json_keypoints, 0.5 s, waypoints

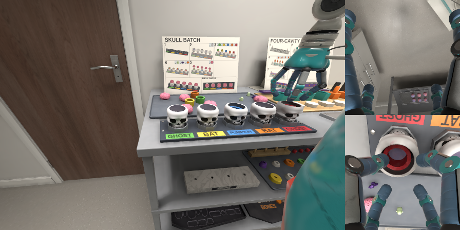R 162 -562 98, 0 0 -100, 97 24 0, 48, tips 0 -31 123, 31 0 123, 0 31 123, -31 0 123. L 395 371 265, 0 0 -100, 0 -100 0, 126, tips 0 73 123, 73 0 123, 0 -73 123, -73 0 123. Base. Head -41 29. Camera 144 -60 214, 66 -58 -48, -66 -75 0
{"right": {"points": [161.4, -561.9, 218.4, 128.5, -570.1, 98.4, 194.6, -553.8, 98.5], "thumb": [0.0, -30.7, 123.4], "index": [30.8, 0.0, 123.3], "middle": [0.0, 30.8, 123.0], "ring": [-30.7, 0.0, 123.2]}, "left": {"points": [395.3, 370.7, 385.5, 395.2, 297.5, 265.6, 395.0, 443.6, 265.4], "thumb": [0.0, 72.7, 123.1], "index": [72.8, 0.0, 123.1], "middle": [0.0, -72.8, 123.1], "ring": [-72.8, 0.0, 123.1]}, "base": [0.0, 0.0, 0.000], "head": [-0.722, 0.498]}

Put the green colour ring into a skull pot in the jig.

{"right": {"points": [360.0, -520.8, 218.6, 332.3, -541.7, 98.6, 387.4, -499.3, 98.6], "thumb": [0.0, -31.6, 123.4], "index": [31.4, 0.0, 123.1], "middle": [0.0, 31.4, 122.9], "ring": [-30.2, 0.0, 122.8]}, "left": {"points": [395.9, 370.4, 385.4, 395.7, 297.3, 265.4, 395.6, 443.4, 265.3]}, "base": [0.1, 0.0, 0.000]}
